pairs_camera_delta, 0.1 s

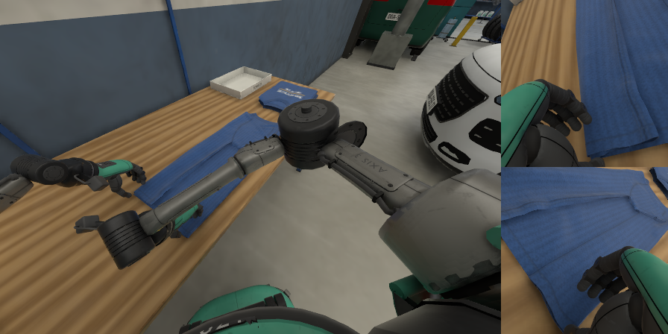R -190 158 464, -3 67 74, 13 -74 67, 40, tips 15 20 125, 21 74 125, 4 75 126, -12 75 121, -28 76 109. L -374 66 539, -3 67 74, -31 70 -64, 40, tips 15 -19 124, 21 -74 125, 4 -75 125, -12 -75 121, -28 -77 109. Base. Head -15 42. Camera 508, 3 -67 -75

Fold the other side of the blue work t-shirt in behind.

R: position x=-2 y=+11 z=+15 rotation rx=+0.0 ry=+0.3 rz=+0.4 grip=+1 thumb thumb_x=+0 thumb_y=+0 thumb_z=+0 index index_x=+0 index_y=+0 index_z=+0 middle middle_x=+0 middle_y=+0 middle_z=+0 ring ring_x=+0 ring_y=+0 ring_z=+0 little little_x=+0 little_y=+0 little_z=+0 | L: position x=+1 y=+13 z=+13 rotation rx=+0.1 ry=+0.2 rz=+0.1 grip=+1 thumb thumb_x=+0 thumb_y=+0 thumb_z=+0 index index_x=+0 index_y=+0 index_z=+0 middle middle_x=+0 middle_y=+0 middle_z=+0 ring ring_x=+0 ring_y=+0 ring_z=+0 little little_x=+0 little_y=+0 little_z=+0 | base forward=+0 left=+0 turn_left=+0.0
